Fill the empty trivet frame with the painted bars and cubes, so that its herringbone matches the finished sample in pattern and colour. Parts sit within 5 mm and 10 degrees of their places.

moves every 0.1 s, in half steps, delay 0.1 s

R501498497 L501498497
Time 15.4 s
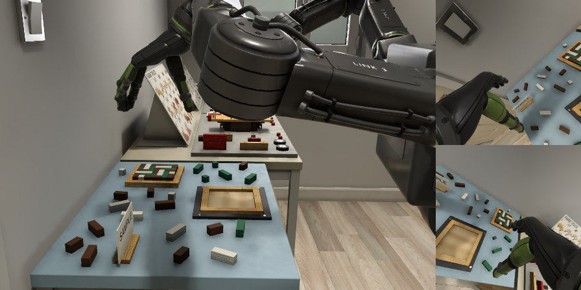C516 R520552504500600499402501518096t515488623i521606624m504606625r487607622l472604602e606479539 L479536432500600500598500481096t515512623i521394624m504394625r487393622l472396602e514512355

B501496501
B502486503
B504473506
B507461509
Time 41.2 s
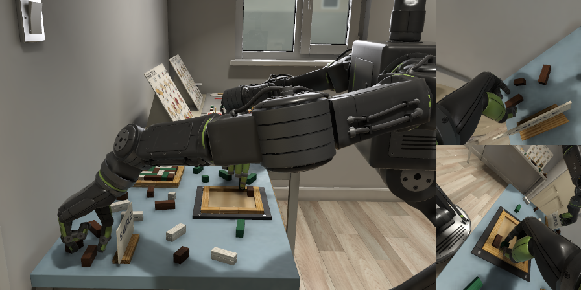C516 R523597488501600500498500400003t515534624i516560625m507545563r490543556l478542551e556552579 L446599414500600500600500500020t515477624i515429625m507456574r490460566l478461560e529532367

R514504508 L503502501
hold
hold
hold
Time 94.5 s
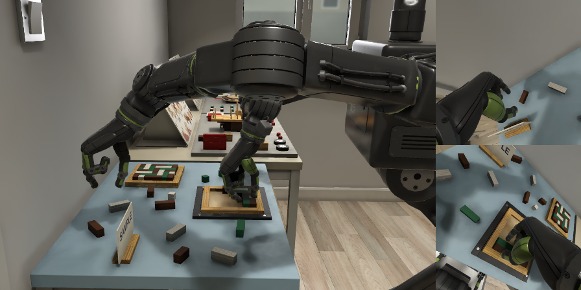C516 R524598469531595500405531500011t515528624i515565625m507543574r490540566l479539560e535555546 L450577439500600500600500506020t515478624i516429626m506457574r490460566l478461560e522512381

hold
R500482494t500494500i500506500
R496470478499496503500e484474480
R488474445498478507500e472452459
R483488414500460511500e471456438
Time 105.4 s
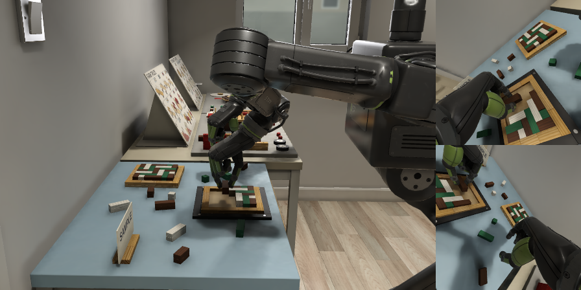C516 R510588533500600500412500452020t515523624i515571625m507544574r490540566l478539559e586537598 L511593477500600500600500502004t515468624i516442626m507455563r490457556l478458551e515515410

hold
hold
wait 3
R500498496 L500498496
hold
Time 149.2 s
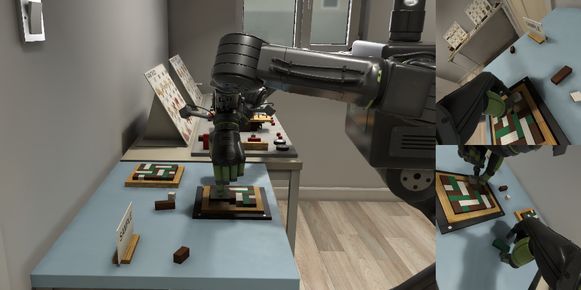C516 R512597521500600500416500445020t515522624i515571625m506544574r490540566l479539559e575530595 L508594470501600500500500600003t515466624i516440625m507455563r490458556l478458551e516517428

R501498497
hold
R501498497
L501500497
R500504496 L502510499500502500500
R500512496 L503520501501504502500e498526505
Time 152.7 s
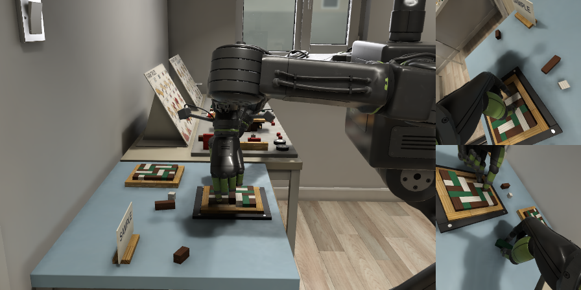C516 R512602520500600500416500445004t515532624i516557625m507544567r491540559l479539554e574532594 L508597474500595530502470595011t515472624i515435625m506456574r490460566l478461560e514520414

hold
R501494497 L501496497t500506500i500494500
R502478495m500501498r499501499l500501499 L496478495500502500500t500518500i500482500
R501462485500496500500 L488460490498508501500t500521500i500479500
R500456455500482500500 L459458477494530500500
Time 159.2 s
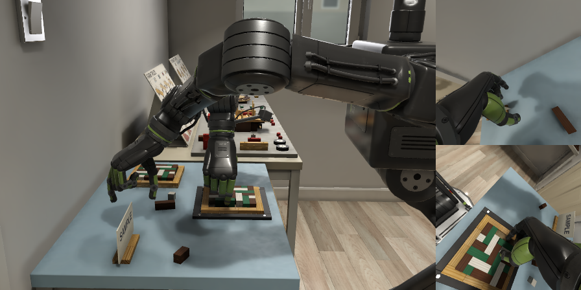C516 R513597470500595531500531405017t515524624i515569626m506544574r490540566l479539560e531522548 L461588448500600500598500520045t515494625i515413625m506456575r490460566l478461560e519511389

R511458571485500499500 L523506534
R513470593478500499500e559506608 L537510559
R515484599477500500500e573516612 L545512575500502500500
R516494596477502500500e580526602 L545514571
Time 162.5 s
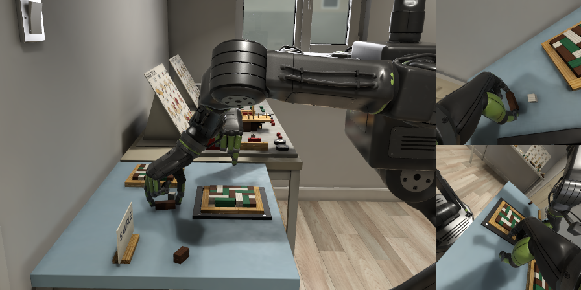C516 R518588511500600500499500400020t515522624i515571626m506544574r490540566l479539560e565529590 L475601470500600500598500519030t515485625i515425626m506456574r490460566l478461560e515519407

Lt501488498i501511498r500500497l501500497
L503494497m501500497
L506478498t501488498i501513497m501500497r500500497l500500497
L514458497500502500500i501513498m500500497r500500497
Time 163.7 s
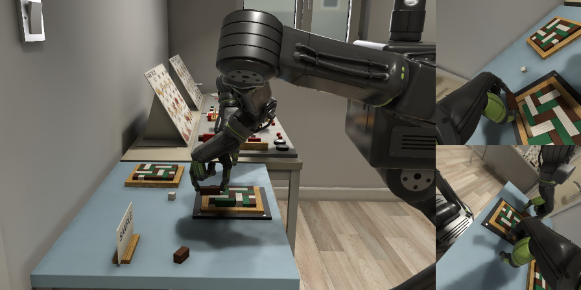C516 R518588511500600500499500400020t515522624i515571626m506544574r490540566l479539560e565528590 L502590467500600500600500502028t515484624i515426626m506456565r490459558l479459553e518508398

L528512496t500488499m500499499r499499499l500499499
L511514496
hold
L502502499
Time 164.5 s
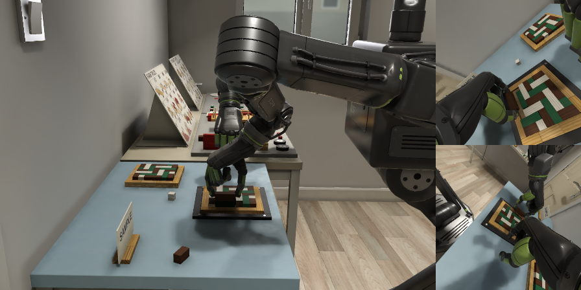C516 R518588511500600500499500400020t515522624i515571626m506544574r490540566l479539560e565528590 L511593466500600500600500498029t515484625i515427626m507455563r490458556l478458551e517510400

L500514500
L501508502
L501504504
L501502504
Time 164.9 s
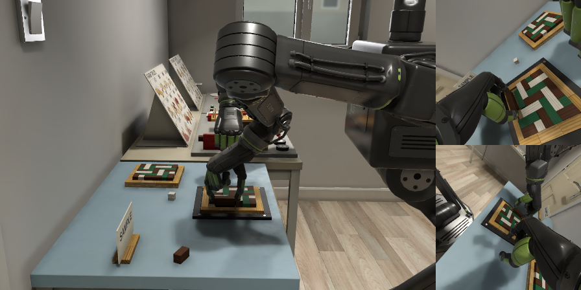C516 R518588511500600500499500400020t515522624i515571626m506544574r490540566l479539560e565528590 L510596466500600500600500497029t515484625i515427626m507455563r490458556l478458551e516512400

L503504501
L502508499
L501508497
L501506497
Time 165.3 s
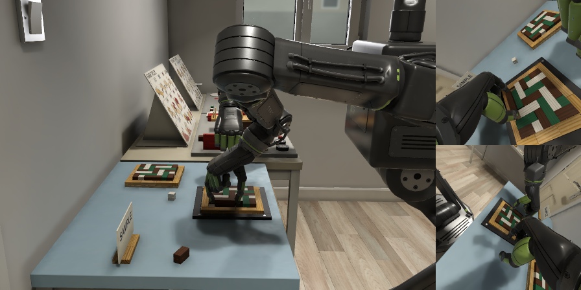C516 R518588511500600500499500400020t515522624i515571626m506544574r490540566l479539560e565528590 L510598467500600500600500497029t515484625i515427626m507455563r490458556l478458551e516514401

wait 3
Lt500493499i501506499
L499498498t501500500i500501500
Lt500502500i500498500
L499496498499500498500t500504500i500496500
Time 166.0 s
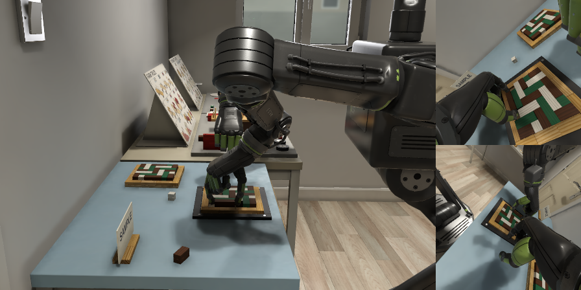C516 R518588511500600500499500400020t515522624i515571626m506544574r490540566l479539560e565528590 L510599467500600500600500497029t515485625i515426626m507455563r490458556l478458551e516514402

L499494498501500491500t500505500i500492500m500501503r500501502l500501501
L497494497500498483500t500504500m500501507r500503503l501503503
L497492497501498478500t501500500i500497500m500502507r500501506l500502505
L502490499501500478500t500498500m500501507l500501503
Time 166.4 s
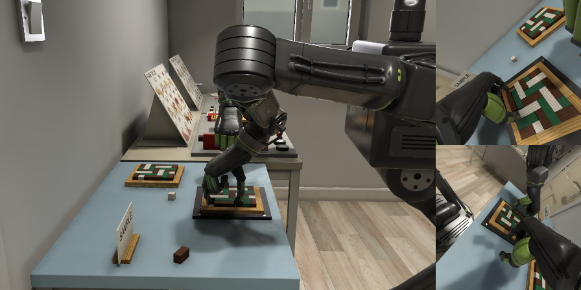C516 R518588511500600500499500400020t515522624i515571626m506544574r490540566l479539560e565528590 L510598467506600499600494498037t515490625i515419626m507456566r490459558l478460552e516513400

L512494498m500500505r500500503l500500502
L521496499500500496500r500500502l500499503
L525498497m500499502r500500502
L525498497r500500502
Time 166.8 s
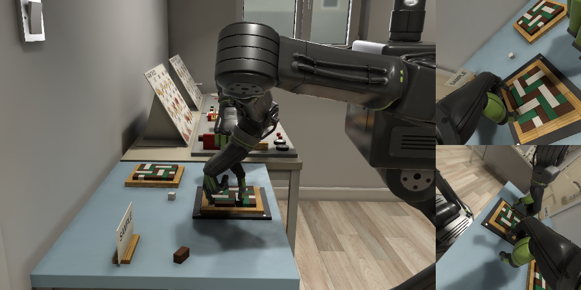C516 R518588511500600500499500400020t515522624i515571626m506544574r490540566l479539560e565528590 L512597467516599500599484498035t515488625i515419626m507457573r490460563l478461556e517513398

L520500497r500500502l501500501
L514500497r500500502
L510498498
L506498498l500501501
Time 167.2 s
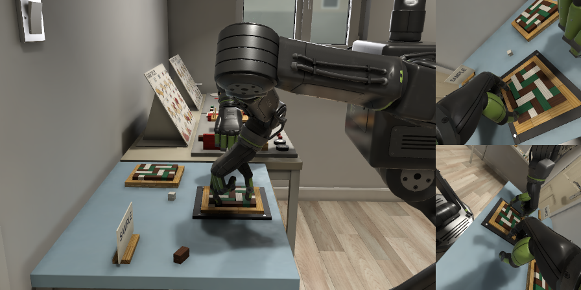C516 R518588511500600500499500400020t515522624i515571626m506544574r490540566l479539560e565528590 L516597466516599500599484498036t515488625i515419626m506456574r490460565l479460559e517513398

L499498498
L495498498
L495498498
hold
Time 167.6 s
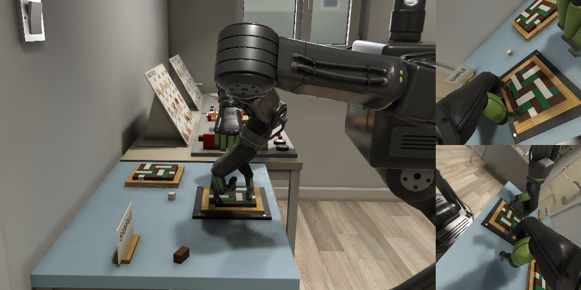C516 R518588511500600500499500400020t515522624i515571626m506544574r490540566l479539560e565528590 L516597466517599500599483498036t515488625i515418626m506456574r490460566l478461559e517513398

hold
hold
R484500487 L500478496500502500500t500490500i500510500e505480496
R466502472500502500500 L497460486501504502500t501496500i501504500
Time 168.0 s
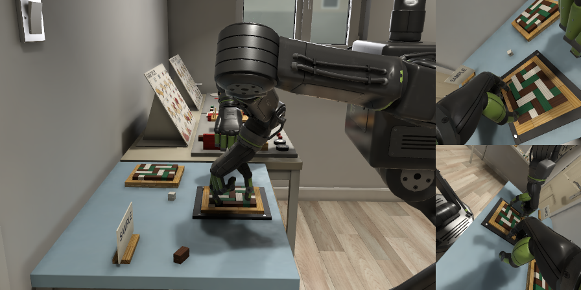C516 R518588511500600500499500400020t515522624i515571626m506544574r490540566l479539560e565528590 L516597466517599500599483498035t515488625i515419626m506456574r490460566l478461559e517513398

R445506454500504500500 L485452459501518504500t500497500i500503500
R428508443500508500500 L475454426501532508500t500496500i500504500
R419508436500510500500e428506437 L469458409502544510500t500496500
R419510436500512500500e433500435 L467464405504550511500t500496500
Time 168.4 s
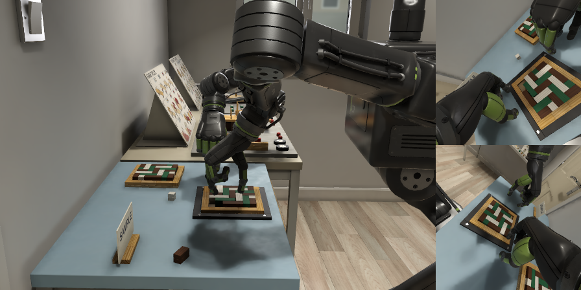C516 R504590501501600500495500400020t515522624i515571626m506544574r490540566l479539560e554530582 L511587456512599498597488481025t515481625i515426626m507456574r490460566l478461559e522506385

R420510440501512502500 L468468407504550511500t500497499i500505499
R424508443501512502500 L471470410504550511500t500498500i500501500e599530376
R433506450501510502500 L471472421505542509500e590538403
R442510458501508502500 L474478431505534507500e576540429
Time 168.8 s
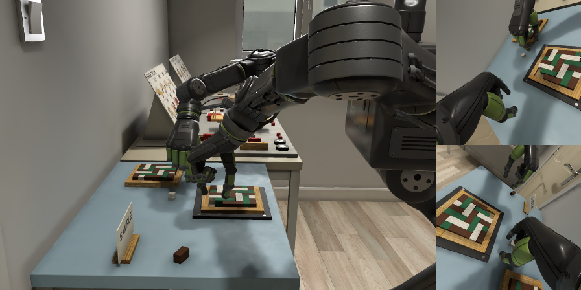C516 R487592488501600500486500401020t515522624i515571626m506544574r490540566l479539560e540530567 L504581436504600498585496447020t515478624i515430625m507456574r490460566l478461559e542508356

R457514469500506500500 L481482443502524506500e559530453
R468514478498504501500 L486484456501516504500
R483516489 L490488472
R495514498 L494492483499504503500
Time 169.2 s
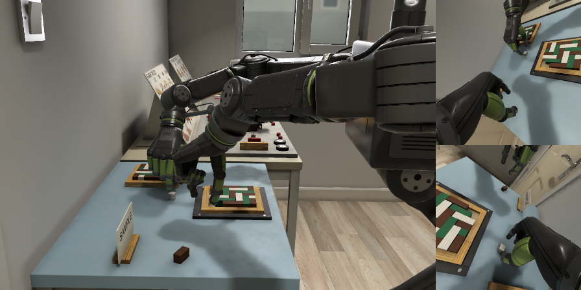C516 R478596481501600500483500402020t515522624i515571626m506544574r490540566l479539560e534533556 L499577425501600501575500434020t515477625i515429626m507456574r490460566l478461559e555514344

R501508504501500502500 L499494492
hold
hold
hold
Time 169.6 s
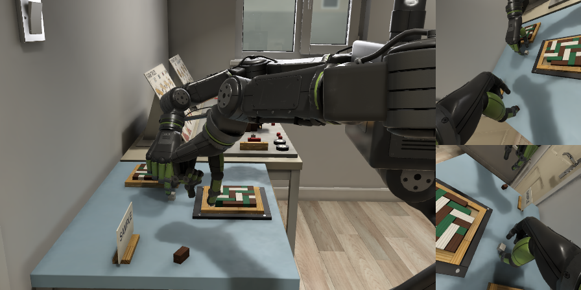C516 R478598481500600500483500402020t515522624i515571626m506544574r490540566l479539560e534535555 L499577423500600500575500433020t515477625i515429626m507456574r490460566l478461559e557515343

hold
L501498504
R503498503 L502498506
hold
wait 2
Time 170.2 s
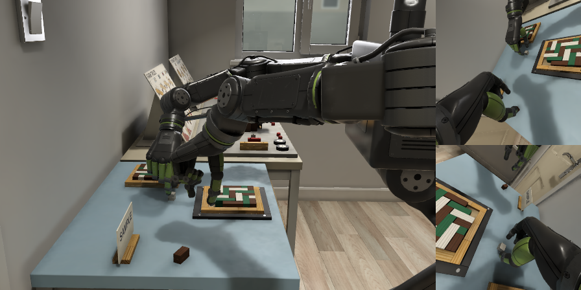C516 R478598481500600500483500402020t515522624i515571626m506544574r490540566l479539560e534534555 L499577423500600500575500433020t515477625i515429626m507456574r490460566l478461559e557515343

R503508503500504500500t500506500i500494500
R504518505500508500500
R502520506i500494500
R501512502t500504500i501494500
R500504500t500504500i501494500
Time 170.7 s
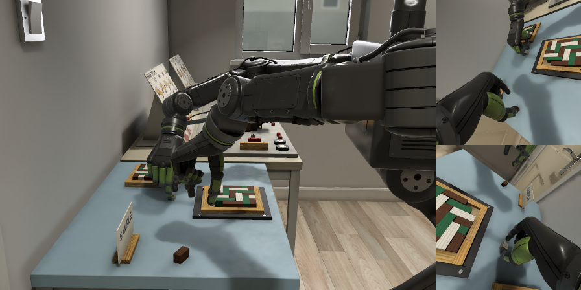C516 R478600482501600500479501402013t515527624i515566626m506544574r490540566l479539560e534536556 L499577423500600500575500433020t515477625i515429626m507456574r490460566l478461559e557515343

R503500501500502500500t500504500i501494500
R503498501t500504500i500494500
Rt500502500
Rt500504499i500495498l500500499
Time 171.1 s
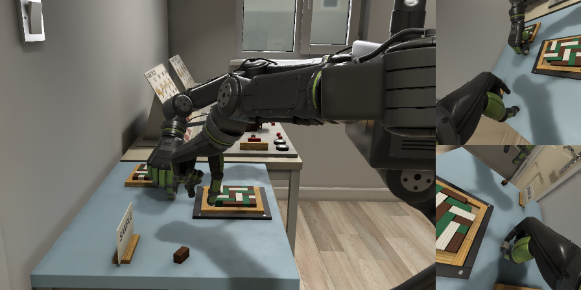C516 R478602482501600500478501402006t515531625i516560626m506544574r490540566l479539560e534536556 L499577423500600500575500433020t515477625i515429626m507456574r490460566l478461559e557515343

Rt500509497i501492496m500500497r500500498l500500498
Rt501512496i502489495r500500497l500500497
Ri502490496m500500497l501500497
R503494501t501512497i502489497m500500497r500500497
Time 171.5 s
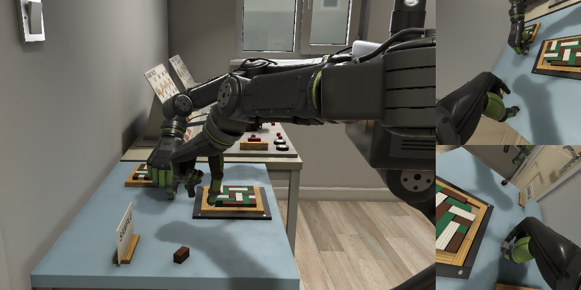C516 R478602482501600501478501402004t515532624i516558625m506544572r490540564l479539558e534536556 L499577423500600500575500433020t515477625i515429626m507456574r490460566l478461559e557515343

R506476500499504503500m500500497r500500497l501501497
R509456497499510503500t501511497m500500497
R518456491500528500500m500500497r500500497l500500498e504440516
R528466483500544500500m500500497l500500498e504422511
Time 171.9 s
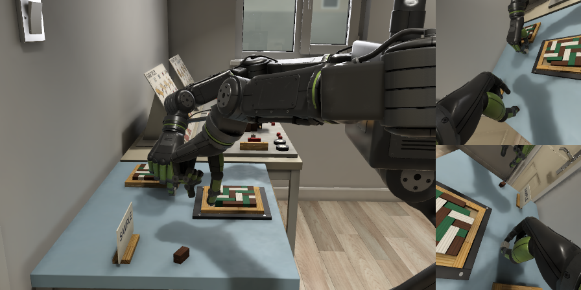C516 R479599481500600500476500403004t515533624i516558626m506544569r491540561l480539555e535533558 L499577423500600500575500433020t515477625i515429626m507456574r490460566l478461559e557515343

R534474481500550500500m500500497r499501497l500500498e506418504
R534484481500548500500
R532490484499546498500m500500497l500501499e500454487
R532494484499548498500e499496496
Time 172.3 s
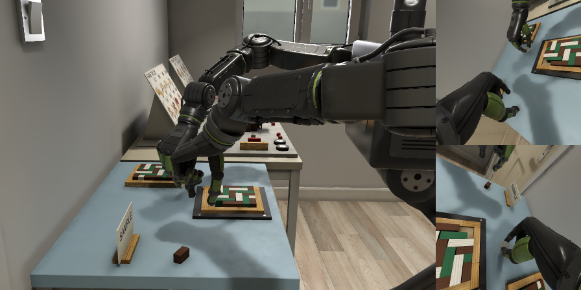C516 R484592478500600501448501415004t515532624i516558626m506544565r490541558l479540553e536516558 L499577423500600500575500433020t515477625i515429626m507456574r490460566l478461559e557515343

R534498481499556498500m500501498r500501499l500501499e497532503
R537498480500566500500e488538485
R542494476499574503500
R547494470499576503500t502511497r500501499l500501499
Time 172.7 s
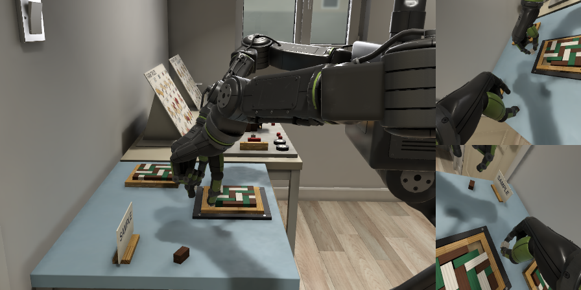C516 R493592474501600501416502446004t515532624i516558626m506545563r490542557l478541551e535519557 L499577423500600500575500433020t515477625i515429626m507456574r490460566l478461559e557515343

R547500470500568500500
R543504473500558500500
R532510484500538500500
R515516494500516500500
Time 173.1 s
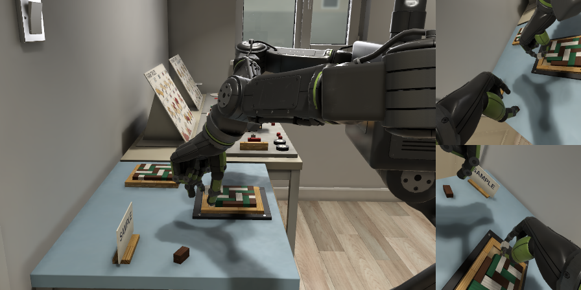C516 R502592467500600500400500493004t515532624i516558626m506545563r490542556l478542551e530523544 L499577423500600500575500433020t515477625i515429626m507456574r490460566l478461559e557515343

R504512500
hold
hold
hold
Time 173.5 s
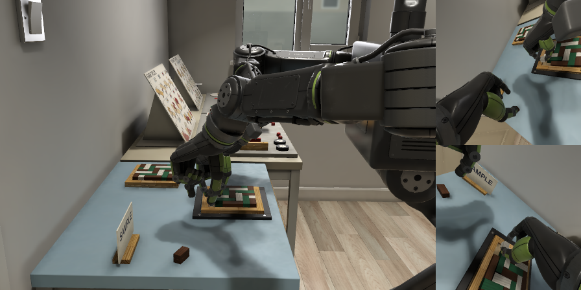C516 R504594466500600500400500500004t515532624i516558626m506545563r490542556l478542550e529525541 L499577423500600500575500433020t515477625i515429626m507456574r490460566l478461559e557515344

R503512501
R501522504e499508496
R501522504
R503514501
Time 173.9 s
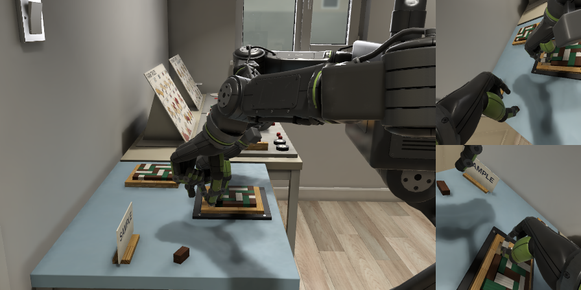C516 R504597466500600500400500500004t516532624i516558626m506545563r490542556l478542550e529526541 L499577423500600500575500433020t515477625i515429626m507456574r490460566l478461559e557515344

R501510497
R498504494
R499502496
hold
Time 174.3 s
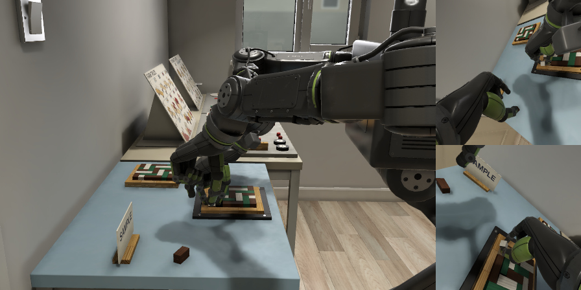C516 R503599466500600500400500500004t516532624i516558626m506545563r490542556l478542550e528528540 L499577423500600500575500433020t515477625i515429626m507456574r490460566l478461559e557515344

hold
Rt500508497i501492497
R500498500t500503499i500497499
Rt500499500i500501500
R500496500501500497500t501497500i500503500
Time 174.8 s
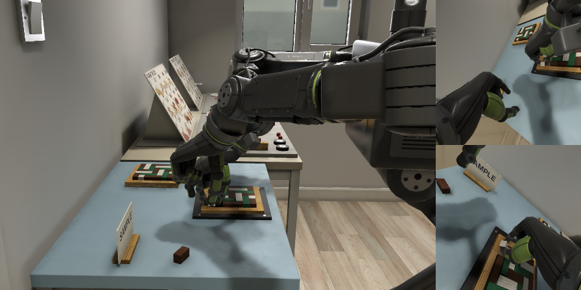C516 R503599466500600500400500500005t515532624i516558625m506545563r490542556l478542550e528528540 L499577423500600500575500433020t515477625i515429626m507456574r490460566l478461559e557515344

R496496501500500483500t501496500i500505500
R494494502500500466500t500496500i499507500m500499505r500500503l500498504
R493492505500500460500t499499500m500499504r500499503l500499503
R497492503499500462500i499505500m500499508r500498507l501498506
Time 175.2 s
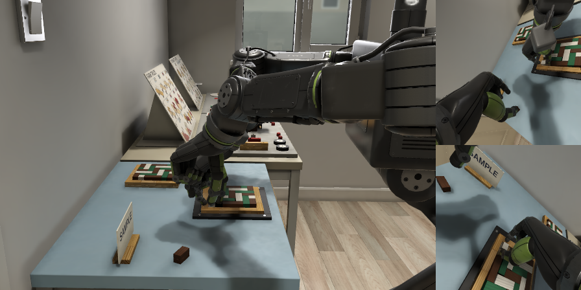C516 R503599465513599501401513500011t516528624i516562625m506545564r490542556l478541551e528527540 L499577423500600500575500433020t515477625i515429626m507456574r490460566l478461559e557515344

R509496501498500477500i499502500m500500504r500500504l501499503
R522498501499500492500m500501504r500499503l500500502e498494501
R526498501m500500502r500500502l500500502
R522498502i500499500m500500502
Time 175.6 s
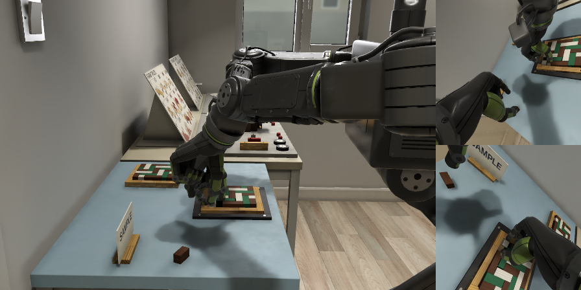C516 R505598466531595500405531500013t515528624i515567625m507544571r490541562l478540556e528527540 L499577423500600500575500433020t515477625i515429626m507456574r490460566l478461559e557514344

R516498503m500500502r500500502
R514498503m500500502r500500502l500500502
R510498503i500499500
R507498502m499500502r500500502l501500501
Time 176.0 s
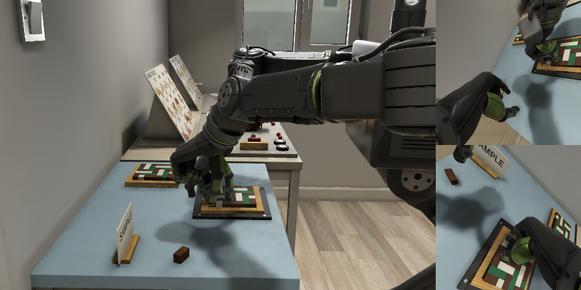C516 R508598466531595500405531500012t515528624i515566625m507544573r490541565l478539559e528527541 L499577423500600500575500433020t515477625i515429626m507456574r490460566l478461559e557514344

R500498500
R494498500m500500501
Ri500498500
Ri500499500
